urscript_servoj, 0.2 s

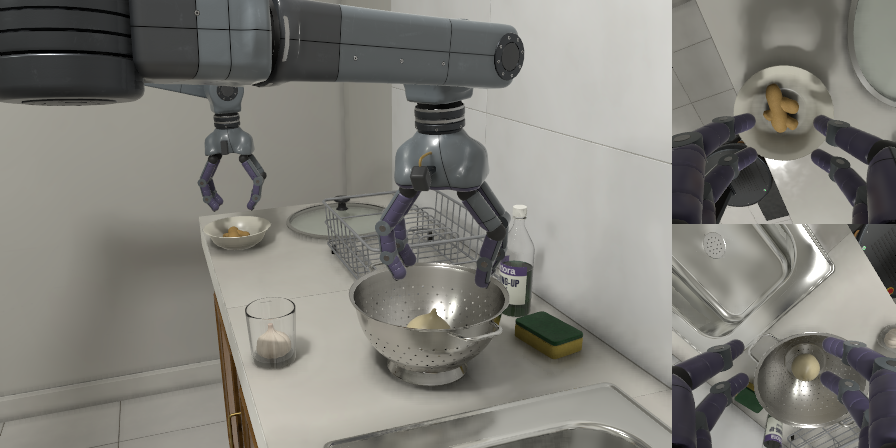R joints 93 33 -102 55 -82 80 61, 766 -211 218, 5 1 -100, -77 64 -3, 88, tips 22 -54 176, 22 53 176, -22 53 176, -22 -53 176. L joints 78 75 -94 70 -88 74 -25, 592 568 111, 0 0 -100, 94 -34 0, 65, tips 22 42 176, 22 -42 176, -22 -42 176, -22 43 176. Torso joints 744. Camera 425 -915 535, 26 91 -32, 96 -28 -3
servoj([1.6261, 0.5818, -1.7816, 0.9658, -1.4368, 1.4028, 1.0670]) # right
rq_move(107) # right
set_thumb([0.022, -0.054, 0.176]) # right
set_index([0.022, 0.053, 0.176]) # right
set_middle([-0.022, 0.053, 0.176]) # right
set_ring([-0.022, -0.053, 0.176]) # right
servoj([1.3624, 1.3091, -1.6435, 1.2224, -1.5282, 1.2961, -0.4360]) # left
rq_move(146) # left
set_thumb([0.022, 0.042, 0.176]) # left
set_index([0.022, -0.042, 0.176]) # left
set_middle([-0.022, -0.042, 0.176]) # left
set_ring([-0.022, 0.043, 0.176]) # left
set_torso([0.744])

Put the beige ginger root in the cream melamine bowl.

servoj([1.6266, 0.5819, -1.7818, 0.9668, -1.4374, 1.4026, 1.0681]) # right
set_thumb([0.022, -0.053, 0.177]) # right
set_index([0.022, 0.054, 0.176]) # right
set_middle([-0.022, 0.054, 0.176]) # right
servoj([1.4102, 1.3678, -1.6055, 1.3121, -1.5526, 1.3847, -0.4027]) # left
rq_move(114) # left
set_thumb([0.022, 0.054, 0.176]) # left
set_index([0.022, -0.054, 0.176]) # left
set_middle([-0.022, -0.054, 0.176]) # left
set_ring([-0.022, 0.054, 0.177]) # left
